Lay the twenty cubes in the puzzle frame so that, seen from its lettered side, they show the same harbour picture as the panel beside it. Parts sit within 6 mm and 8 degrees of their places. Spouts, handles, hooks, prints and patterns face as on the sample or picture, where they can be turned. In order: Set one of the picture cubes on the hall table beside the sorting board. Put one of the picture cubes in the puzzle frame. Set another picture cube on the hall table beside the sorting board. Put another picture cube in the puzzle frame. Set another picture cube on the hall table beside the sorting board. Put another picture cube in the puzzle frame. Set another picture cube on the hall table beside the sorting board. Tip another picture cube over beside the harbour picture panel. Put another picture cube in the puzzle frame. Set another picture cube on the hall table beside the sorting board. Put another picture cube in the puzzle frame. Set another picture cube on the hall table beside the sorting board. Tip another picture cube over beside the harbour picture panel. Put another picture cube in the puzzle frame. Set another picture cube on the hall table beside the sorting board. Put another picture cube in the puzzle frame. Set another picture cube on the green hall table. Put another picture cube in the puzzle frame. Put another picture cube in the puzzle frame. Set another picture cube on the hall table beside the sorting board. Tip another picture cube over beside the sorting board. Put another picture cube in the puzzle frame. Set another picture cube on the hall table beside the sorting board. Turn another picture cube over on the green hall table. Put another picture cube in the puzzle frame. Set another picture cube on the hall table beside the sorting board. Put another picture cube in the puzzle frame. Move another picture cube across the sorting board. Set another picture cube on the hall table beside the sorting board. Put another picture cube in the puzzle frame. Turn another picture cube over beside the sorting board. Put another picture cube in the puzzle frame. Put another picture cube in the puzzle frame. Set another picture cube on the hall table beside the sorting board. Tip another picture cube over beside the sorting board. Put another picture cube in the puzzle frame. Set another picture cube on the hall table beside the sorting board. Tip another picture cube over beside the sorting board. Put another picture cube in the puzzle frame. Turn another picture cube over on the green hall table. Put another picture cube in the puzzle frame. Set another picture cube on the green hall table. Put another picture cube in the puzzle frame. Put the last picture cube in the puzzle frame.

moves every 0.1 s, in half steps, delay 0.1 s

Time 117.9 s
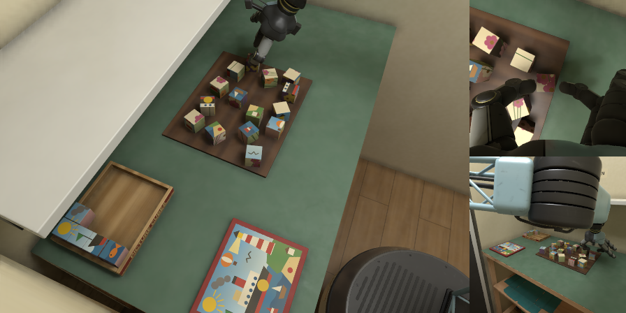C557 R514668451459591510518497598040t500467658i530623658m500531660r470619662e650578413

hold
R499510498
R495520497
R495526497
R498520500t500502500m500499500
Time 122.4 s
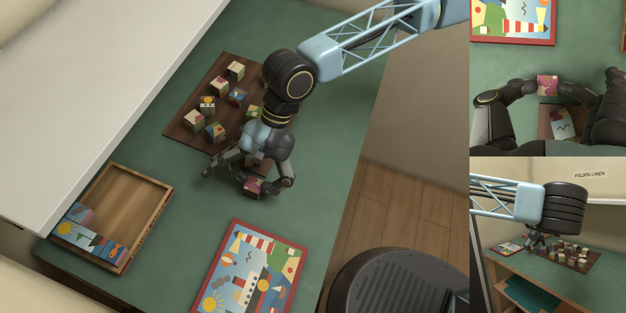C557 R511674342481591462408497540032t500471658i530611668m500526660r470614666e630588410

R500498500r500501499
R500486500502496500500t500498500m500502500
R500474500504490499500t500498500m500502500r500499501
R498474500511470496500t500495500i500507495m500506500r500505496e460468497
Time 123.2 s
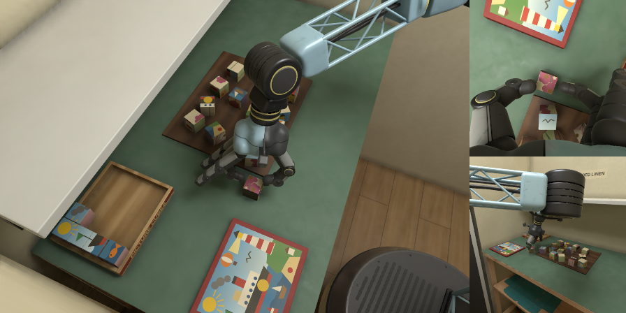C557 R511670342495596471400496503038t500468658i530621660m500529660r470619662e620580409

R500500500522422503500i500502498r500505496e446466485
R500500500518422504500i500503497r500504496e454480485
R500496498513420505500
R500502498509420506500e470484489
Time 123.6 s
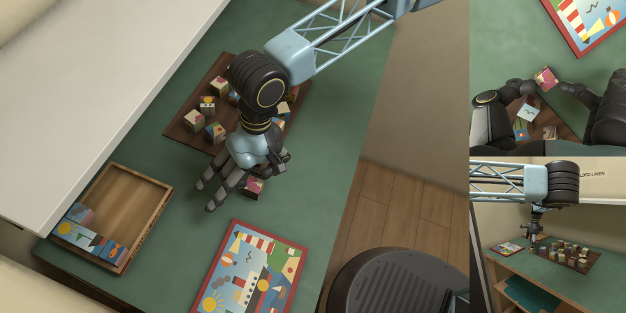C557 R512670342505599484413496451037t500468658i530621660m500529660r470623658e608573406

R500500500507420506500e479490495
R500498500505420505500i500504496
R500498500505420505500e487490495
R502500500503420505500
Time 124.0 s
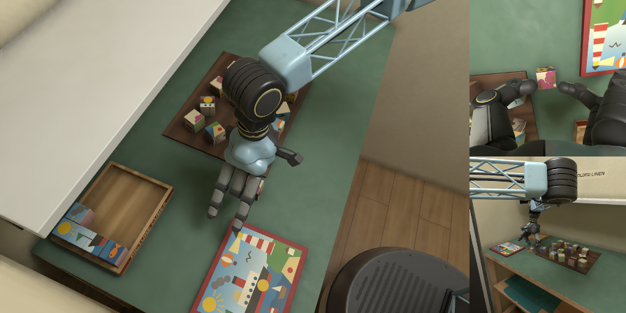C557 R512670342507599492453496412037t500468658i530622659m500529660r470625657e604570404

R502500499501420504500e494498499
R502498500501420504500i500503497
R502500500501420504500e498500500
R500500502499420506500
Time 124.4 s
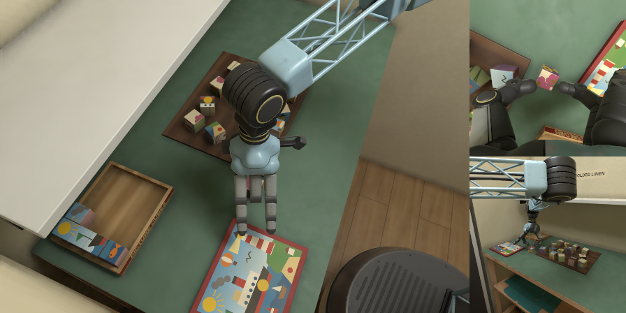C557 R512670343507600497508496400037t500468658i530622660m500529660r470625657e602569404

R502500500497420505500i500503497e502500500
R501500502499420504500e502496500
R502500500499420504500i500505496
R502502500497422503500e502494500
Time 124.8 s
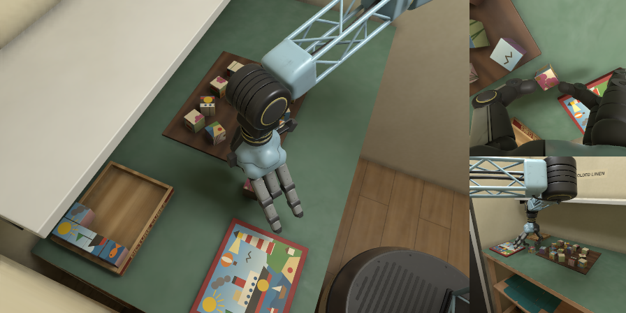C557 R512670343505600499560496420037t500468658i530621660m500529660r470625657e602568404

R501496502497428503500i500504496e504498501
R502500500498444501500i500501499
R500502500498462501500
R500498500498482500500
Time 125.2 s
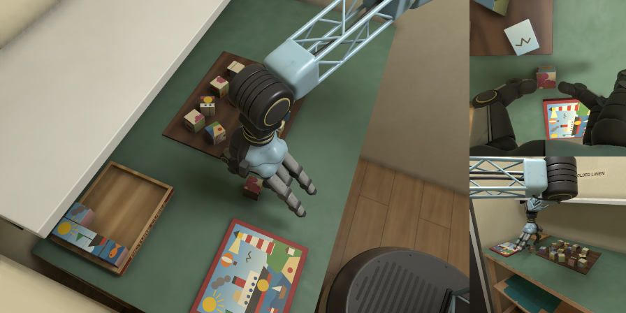C557 R512670343504600498588496452037t500468658i530625657m500529660r470625657e603567404

R502500500500494500500
hold
hold
hold
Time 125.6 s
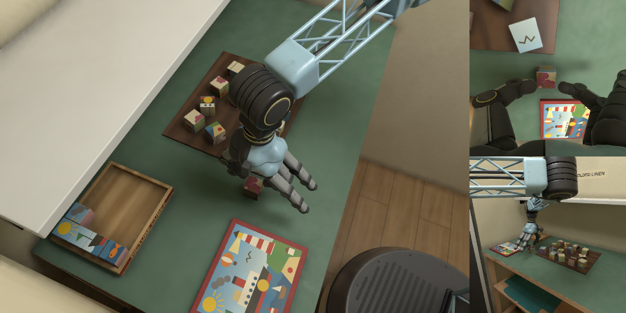C557 R513670343504600498591496460037t500468658i530625657m500529660r470625657e603567404

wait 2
R500510502
R501520504e500518502
R501524504
R501520502t500502500m500499500
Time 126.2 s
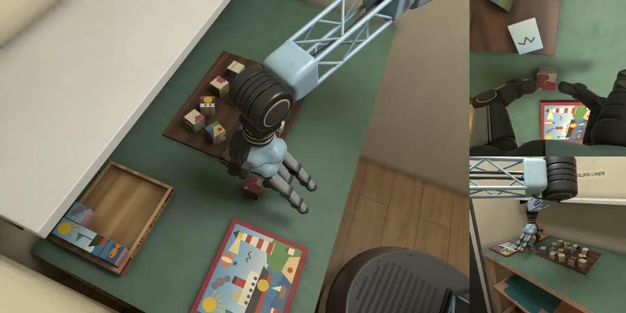C557 R513672344504600498591496459037t500468658i530625657m500529660r470625657e603568404

R500514500t500505500m500495500
R500508500t500502499i500498502m500498499r500498502
R500504500t500502499i500495505m500498499r500494505
Ri500494505m500498499r500493506
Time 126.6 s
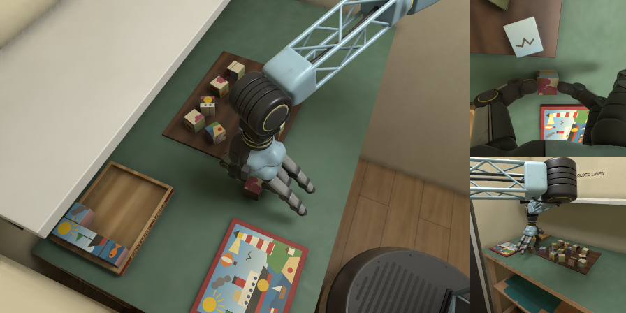C557 R513675344504600498591496459033t500471658i530625657m500527660r470625657e603570404

Rt500501500i500495505r500492506
R500500500i500496503r500493506
R500498500i500496503r500493505
R500496500i500498502
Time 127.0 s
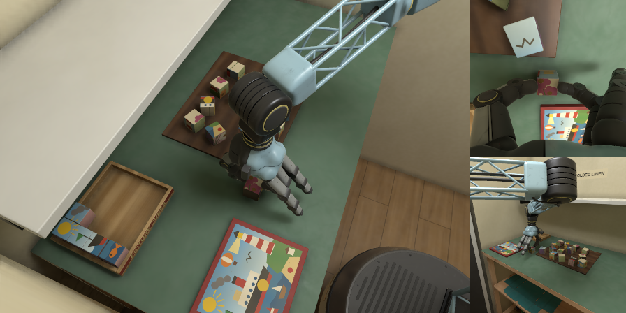C557 R513675344504600498591496459033t500471657i530619662m500527659r470616664e603570404

R500494500
R502492499500498498500t500501500m500498500r500498501
R505486495505492497500t500502500
R509480490513484495500e472474487
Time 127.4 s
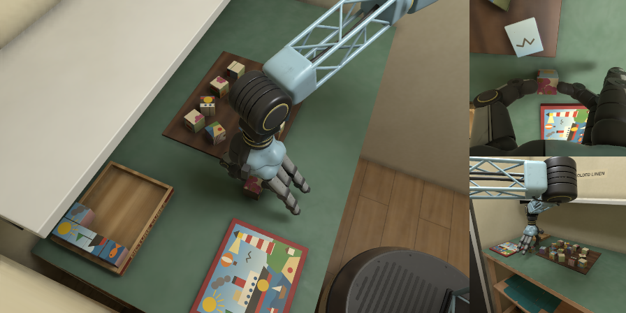C557 R513674344504600498591495460032t500471658i530615666m500526659r470611667e603569404

R517484479531468491500m500498500e435452469
R528494469546454486500e403438449
R533498465558446489500t500502499m500497499e386430433
R535502463559446493500i500501499e386444424
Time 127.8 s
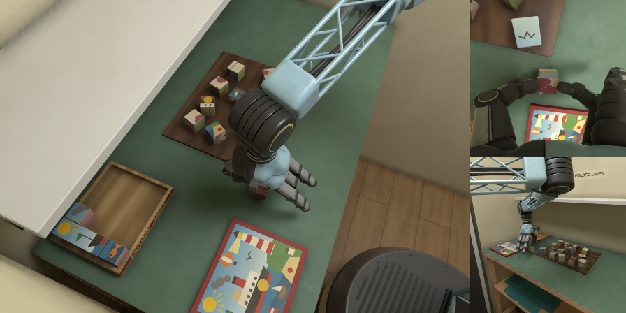C557 R516671341508598518597496478032t500471658i530615665m500526660r470610668e592560399

R531504472548454497500e409464434
R521506480535468500500e434482450
R512510491518484500500
R506510493
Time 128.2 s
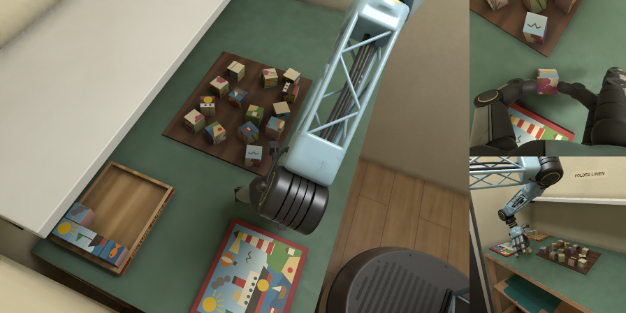C557 R522672336499586550600496508032t500471658i530613667m500526660r470610668e575552386

R502510482
R504510466
R505514460e472520479
R504518464e475526482
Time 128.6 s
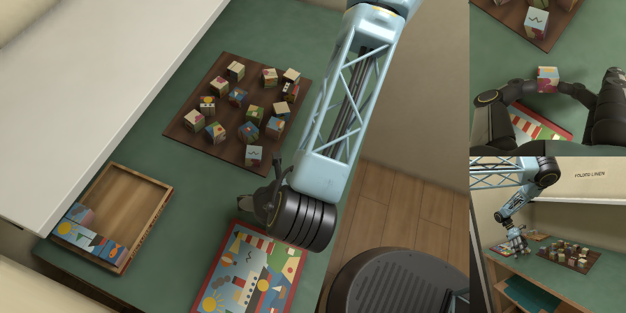C557 R523673333498585553599496511032t500471658i530613667m500527660r470610668e570553383

R504520472500500500500e479524485
R503520478e484524488
R501512486e491516494
Re497508497
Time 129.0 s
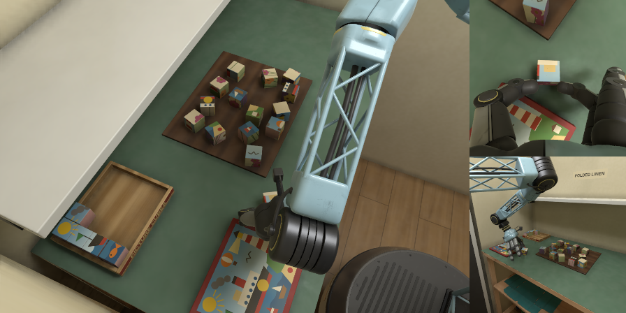C557 R523677327498585553599496511032t500471658i530613667m500527660r470610668e566558380

hold
hold
Ri500503498m500497499
Rt500501500i500501499m500499500
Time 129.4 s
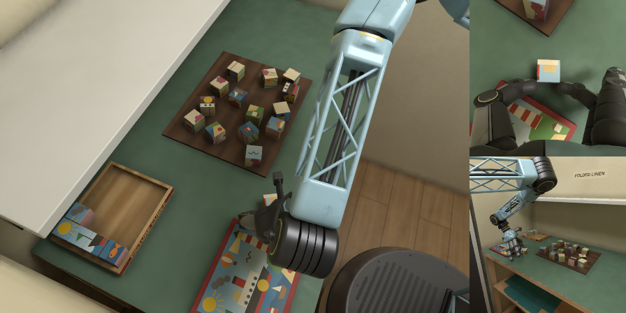C557 R523678326498585553599496511032t500471658i530613667m500527660r470610668e565559380

Rt500499500i500501500m500501500
R500498500i500499501
R500484500t500498500m500502500
R500468500498504500500t500498500
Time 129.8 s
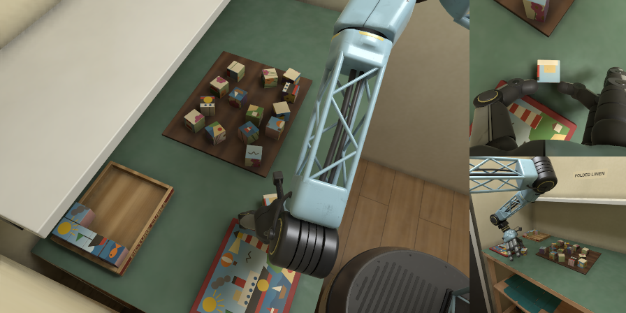C557 R523677326498585553599496511033t500471658i530613666m500527660r470610668e566559380

R500456502492522500500t500496500i500505496m500503500r500506496e519478515
R497458503485542501500i500508493m500503500r500510493e534496530
R496472509477562503500i500508493r500511492e543518537
R496490509474574504500i500508494r500509493e551536545
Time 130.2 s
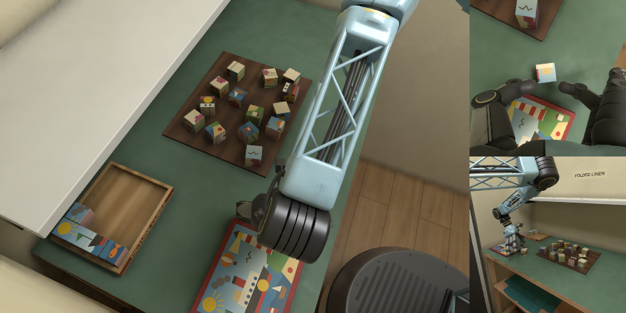C557 R523669326507588547600496492039t500468658i530617663m500530660r470617663e569555382

R496496509473580508500i500506495e559542548
R498500510474582513500r500504497e568544551
R500500510476580517500e578538553
R502500509477580519500e582540554
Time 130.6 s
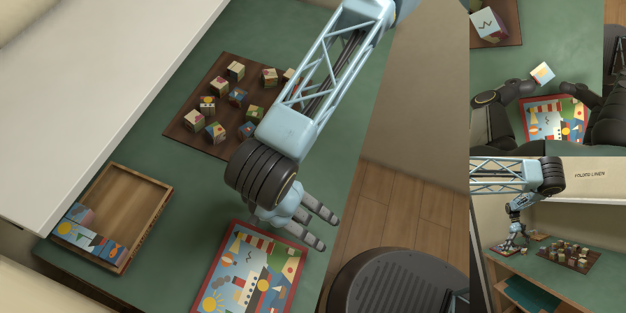C557 R523669327520595522580497441041t500467658i530624657m500531660r470624657e580562392

R502498509482580523500e585536549
R503500507486582524500e583534542
R503500507491582522500e574530534
R501500504493582521500
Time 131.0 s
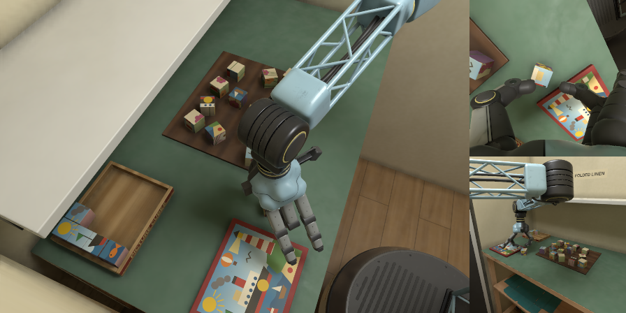C557 R523669328512599502536497407041t500467658i530625657m500531660r470624658e596570401

R501500504496582518500e555524521
R501500504499582512500e538526513
R501500502501582506500
R500500502500584502500e514520503
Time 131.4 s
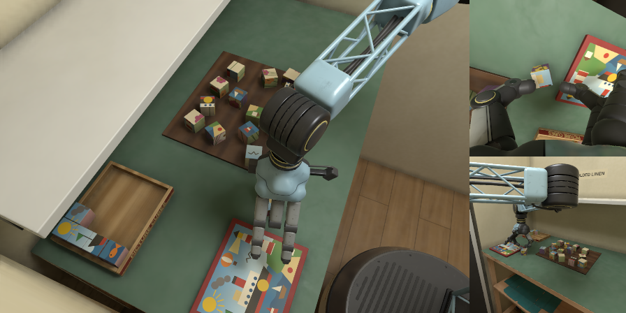C557 R523669329500600497480497402041t500467658i530625657m500531660r470624658e607574406

R500500502494582492500
R499502506486578482500e506532499
R496502507475572474500e514542501
R498502508466568470500e524558502
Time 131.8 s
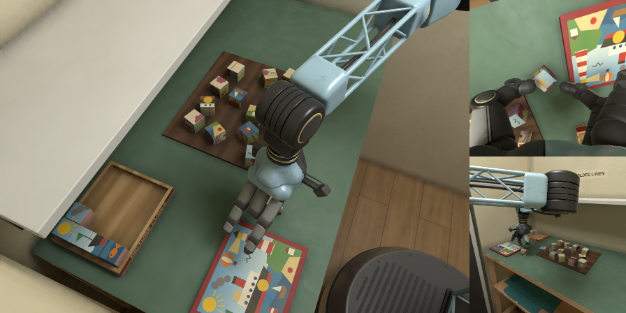C557 R523669329505599490430496428041t500467658i530625657m500531660r470624658e609578406

R498500510456562469500e542572504
R499502512447556471500e559584503
R500504510442552476500e568598497
R502506511442546483500e572580498
